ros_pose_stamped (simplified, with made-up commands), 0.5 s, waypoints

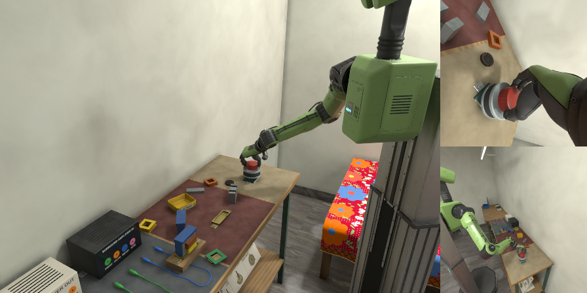R 318 -546 85, -24 -40 -88, 87 -48 -2, 53, tips 15 12 124, 24 81 126, 6 80 125, -10 41 57. Camera 623 892 816, -9 -91 -40, -99 11 -1
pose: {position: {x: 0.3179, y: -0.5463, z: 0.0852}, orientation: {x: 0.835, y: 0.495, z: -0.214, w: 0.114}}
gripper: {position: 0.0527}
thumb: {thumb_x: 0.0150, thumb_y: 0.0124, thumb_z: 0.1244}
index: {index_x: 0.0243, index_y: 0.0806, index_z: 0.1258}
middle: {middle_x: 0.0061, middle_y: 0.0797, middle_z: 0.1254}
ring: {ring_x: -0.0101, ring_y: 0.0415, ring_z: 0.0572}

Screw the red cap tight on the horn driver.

pose: {position: {x: 0.3176, y: -0.5492, z: 0.0859}, orientation: {x: 0.974, y: 0.069, z: -0.216, w: 0.002}}
gripper: {position: 0.0375}
thumb: {thumb_x: 0.0162, thumb_y: 0.0225, thumb_z: 0.1234}
index: {index_x: 0.0234, index_y: 0.0732, index_z: 0.1253}
middle: {middle_x: 0.0062, middle_y: 0.0731, middle_z: 0.1244}
ring: {ring_x: -0.0101, ring_y: 0.0429, ring_z: 0.0558}
